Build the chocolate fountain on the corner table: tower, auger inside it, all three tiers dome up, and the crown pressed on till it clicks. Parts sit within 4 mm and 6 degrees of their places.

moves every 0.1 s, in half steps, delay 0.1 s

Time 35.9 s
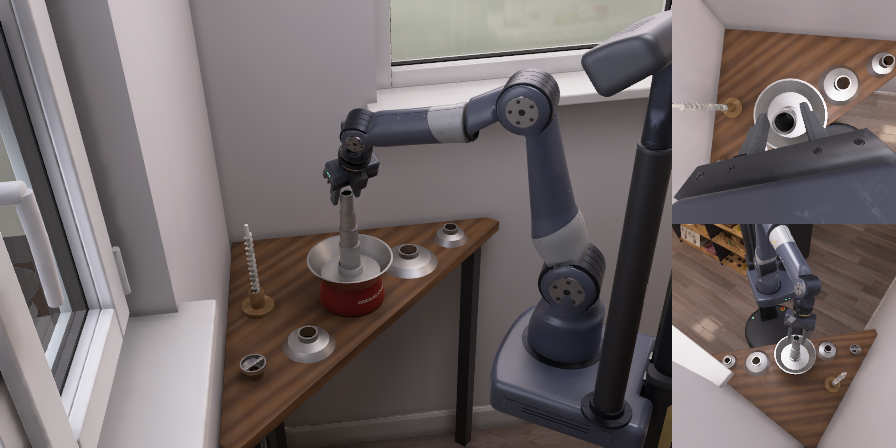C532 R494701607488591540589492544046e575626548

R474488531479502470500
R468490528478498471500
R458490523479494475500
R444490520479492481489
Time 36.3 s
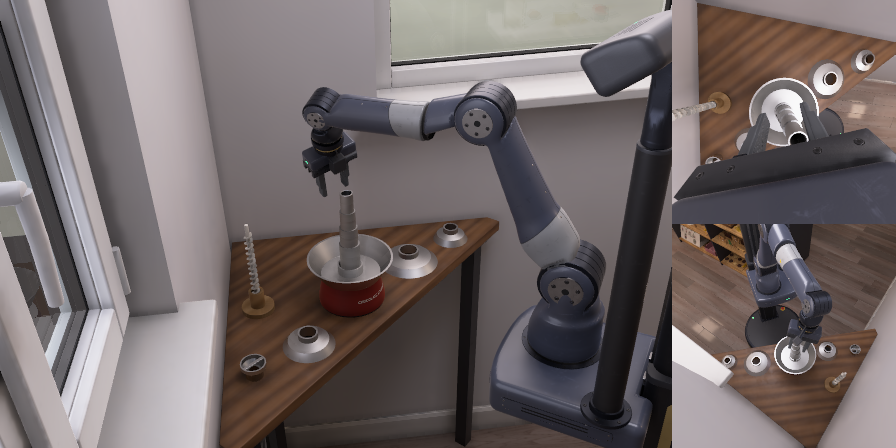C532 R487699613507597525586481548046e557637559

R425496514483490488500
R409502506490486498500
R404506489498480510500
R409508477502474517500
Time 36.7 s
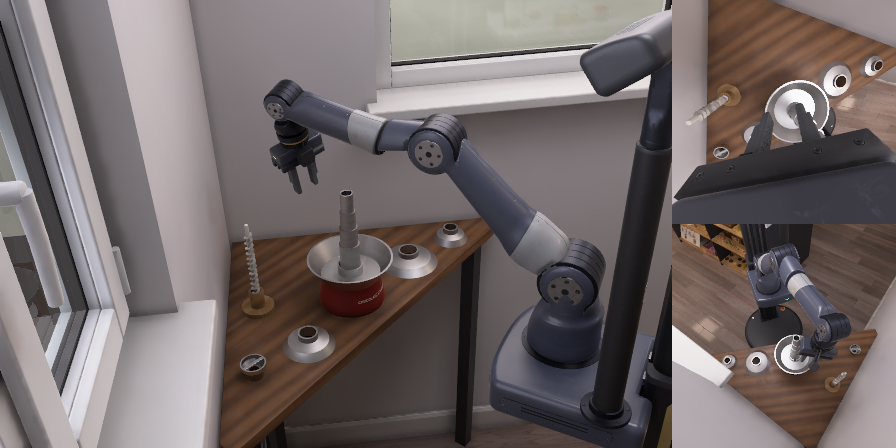C532 R468700614508598518580483558035e538656566

R416506467504470521500
R423506460501470521500
R426506457501470521500
R427510456502470523500
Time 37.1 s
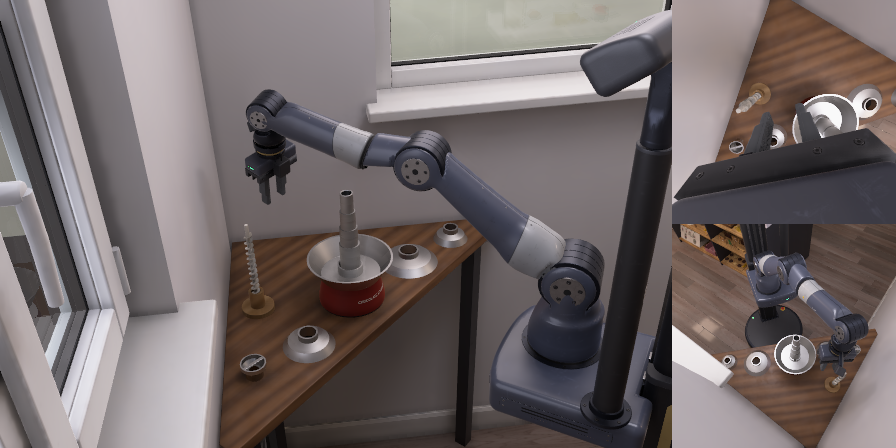C532 R450701606489598519566493575035e533661563

R440514460505474526500
R453516465508478528500
R471514475509484524500
R483512485508488520500
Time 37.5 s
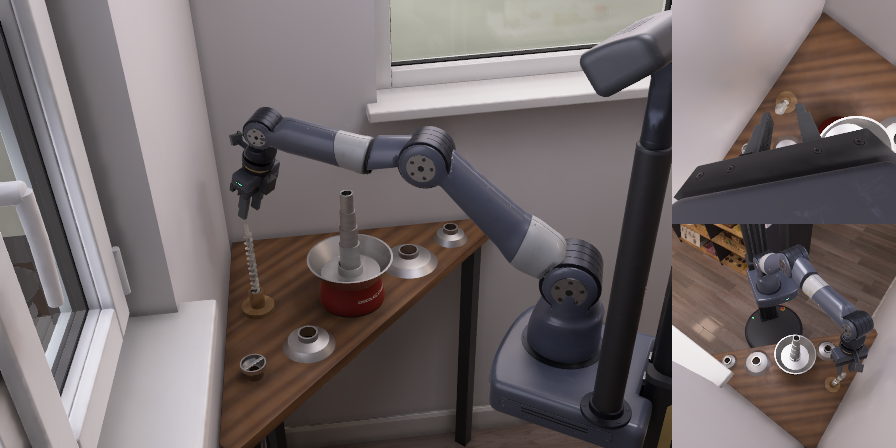C532 R439705599469593521554499584035e537654558

R494506494504494513500
R501500499
hold
hold
hold
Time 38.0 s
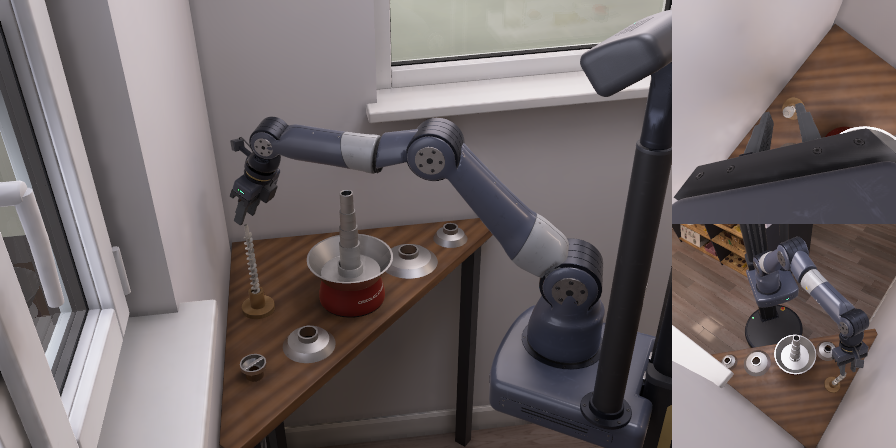C532 R438706598464591521551500586035e539651557

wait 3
R503510503
R501524504501500499495
R500532503
R501528501500500500500
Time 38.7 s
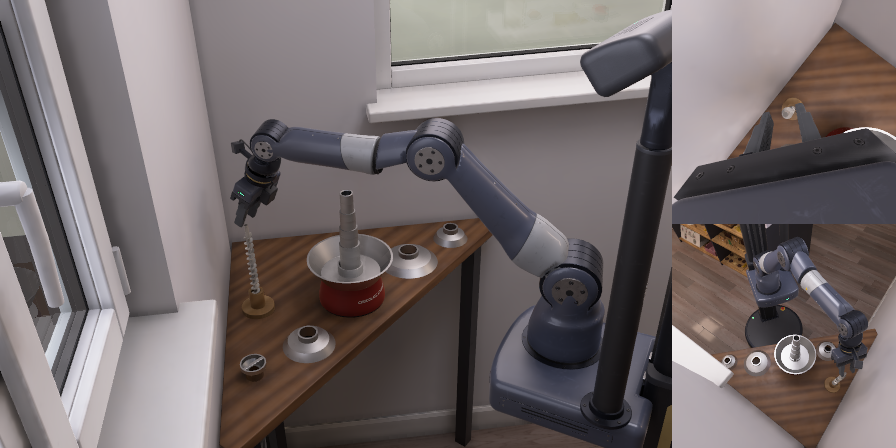C532 R438710599464591522551500586030e539652557

R503516500499500501495
hold
R503498500500500500495
hold
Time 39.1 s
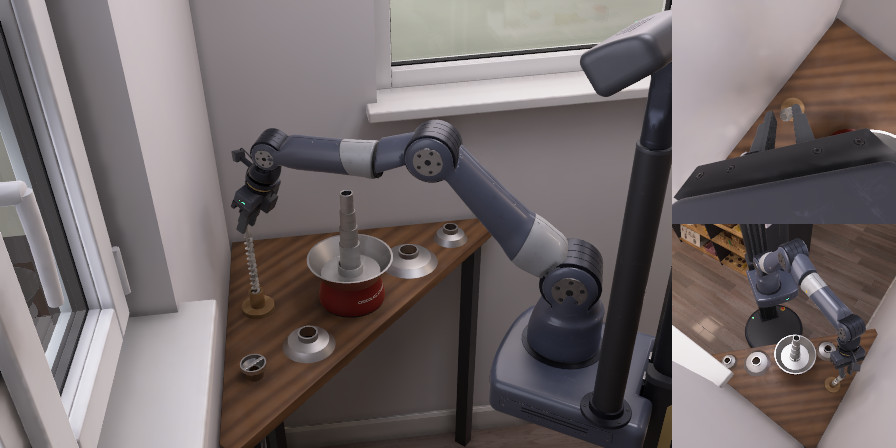C532 R438713599464591522551500586021e538652557

R503498500500500500495
hold
R503498500500500500495
hold
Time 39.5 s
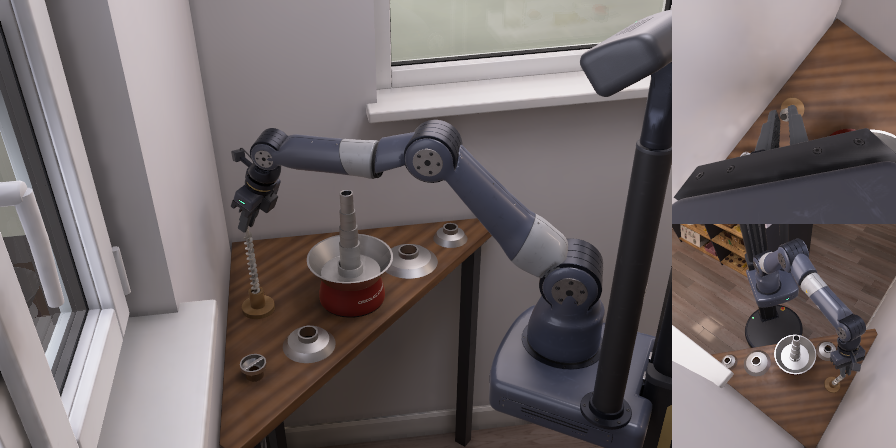C532 R438713599464591522552500586011e538652557

R503498500500500500497
hold
hold
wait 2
R503482500
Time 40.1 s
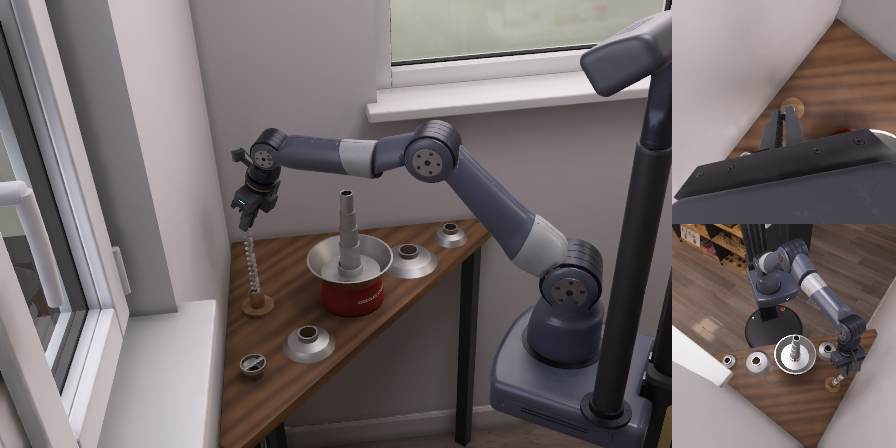C532 R438713599464591522552500586008e538652557

R503464500
R503446500
R503436500
R507428502
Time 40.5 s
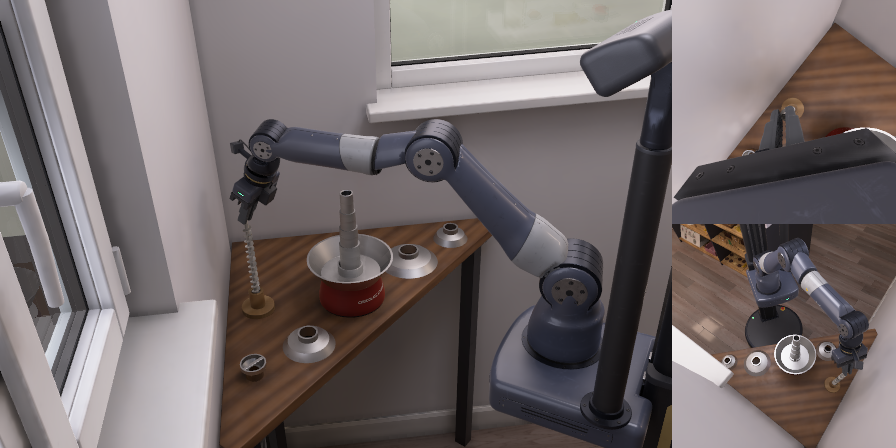C532 R438704599464591522551500586008e539652557

R513424502
R527414505
R542408507501498501500
R556406510
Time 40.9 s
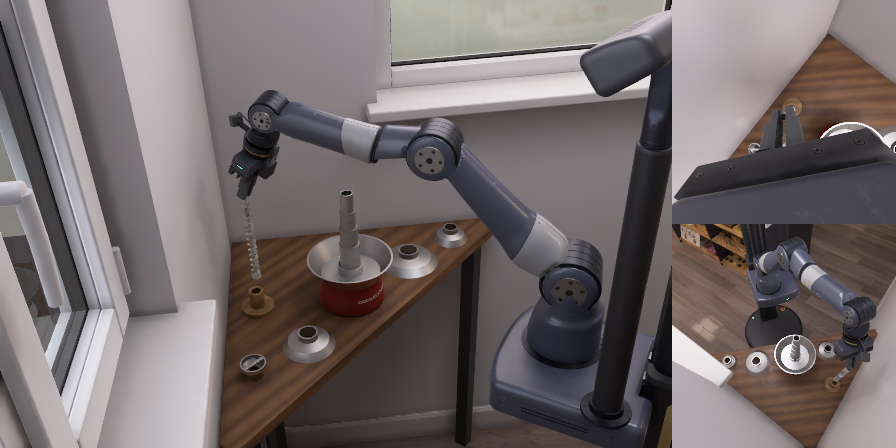C532 R442687599464591522551500586008e542648557

R565410510500498500500
R566416509
R569416506
R571416504
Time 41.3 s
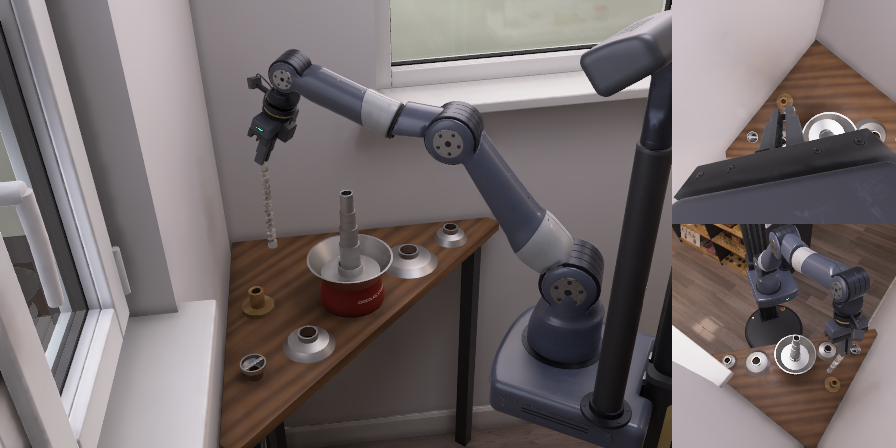C532 R455668601463591521550500587008e552640556

R572416506
R571416504
R573418505
R578424503499502501500
